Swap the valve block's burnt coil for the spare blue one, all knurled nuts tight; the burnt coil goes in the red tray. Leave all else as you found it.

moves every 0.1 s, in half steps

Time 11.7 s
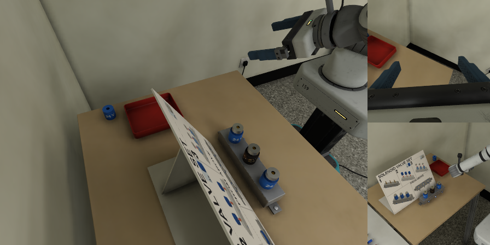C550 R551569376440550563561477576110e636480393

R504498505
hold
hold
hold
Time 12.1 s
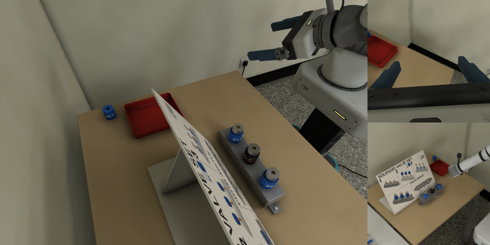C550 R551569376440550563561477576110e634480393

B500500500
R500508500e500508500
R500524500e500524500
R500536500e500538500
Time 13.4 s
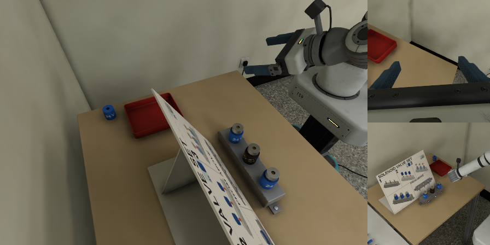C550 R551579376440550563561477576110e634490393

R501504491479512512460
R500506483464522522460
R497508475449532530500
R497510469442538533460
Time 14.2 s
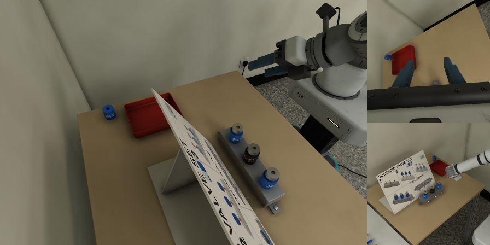C550 R550582364444568548582554518052e634490393

R499510468440554527500
R498510467441556525500
R499510468442558522500
R499510468445560519500
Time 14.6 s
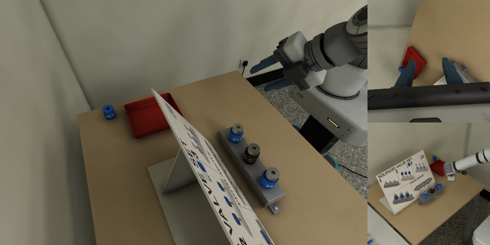C550 R550585358449576541568564465050e633491392

R498510467447560518500
R499512468449564517500
R501510468450566515500
R501510468451566512500
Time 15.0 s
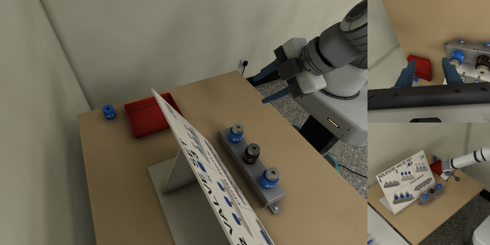C550 R549587350457585531525544414050e631491390

R501508468453568511500
R501510468454570509500
R501510468457572506500
R499508468461574504500
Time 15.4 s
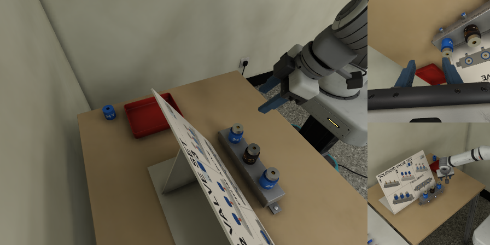C550 R549589343466591522471513405050e628492388

R501508468463574503500
R501508468464576501500
R501508468466578500500
R501510468469578497500
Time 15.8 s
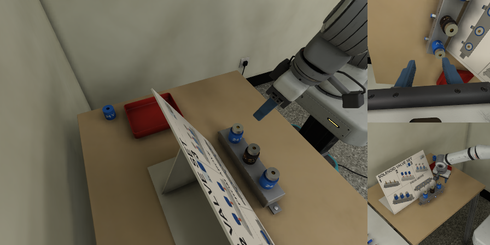C550 R549591336476596515423491437050e624494385

R501508468471578496500
R501508470474580495500
R501508468476580494500
R501508468479580491500
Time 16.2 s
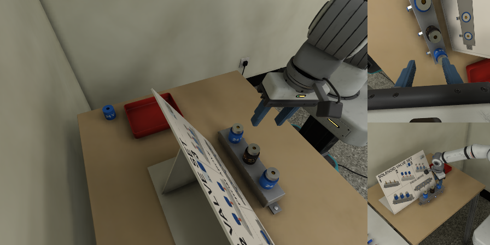C550 R549593328487599507401488495050e620496382

R501508470483580489500
R501508470485578489500
R500506472489572489500
R501504480493554492500
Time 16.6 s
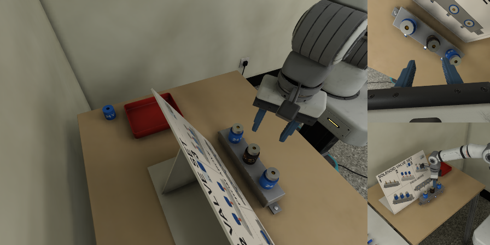C550 R549594322498600501413498549050e615498378

R499502487496534495500
R500500496499516496500
hold
hold
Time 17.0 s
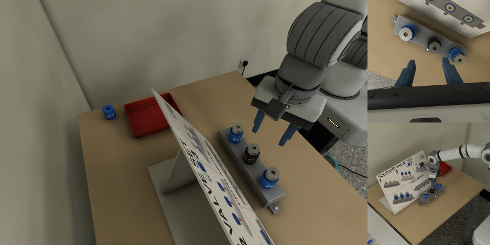C550 R549595321500600500419500559050e613499377

R502500499
hold
hold
R491514499
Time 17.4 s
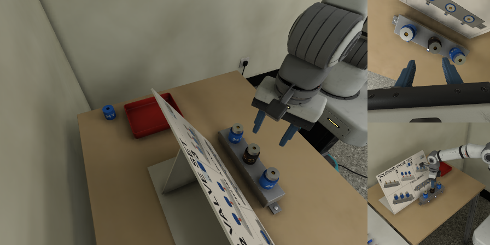C550 R549595321500600500419500558050e613499377

R480532499500502500500
R475546497
R478550498498502501496
R487546499
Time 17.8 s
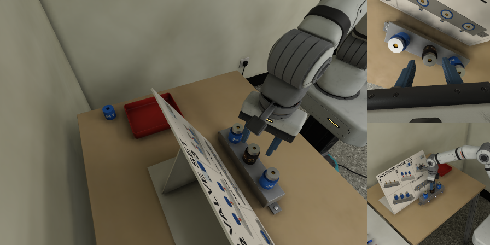C550 R544605321500600500420500560049e608503374

R496538500500502500460
R500520500500500500460
R500506500500500500463
R501498502
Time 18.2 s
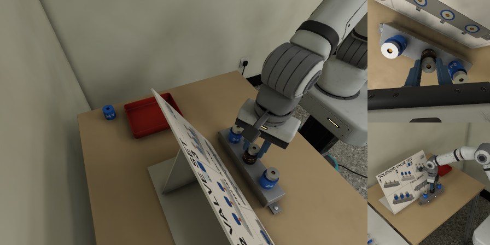C550 R544609321500600500420500560026e606504372

hold
hold
R502498499501492502500
R502498499500450500500
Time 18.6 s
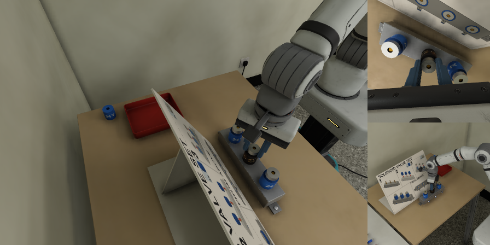C550 R544609321500600500416500554026e606504372

R502498499500404500500
R502498499500384500500
R502498499500382500500
R502498499500382500500
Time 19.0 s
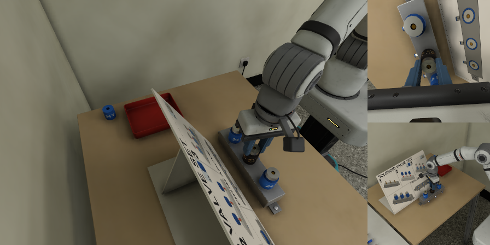C550 R544609321500600500404500472026e606504372

R502498499499380498500
R502498499499380498500
R502498499500382500500
R502498499500382500500
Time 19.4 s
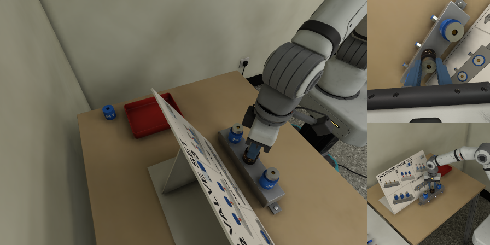C550 R544609321499600500462500408026e606504372

R502498499499382498500
R502498499499382498500
R502498499500382500500
R502498499500382500500
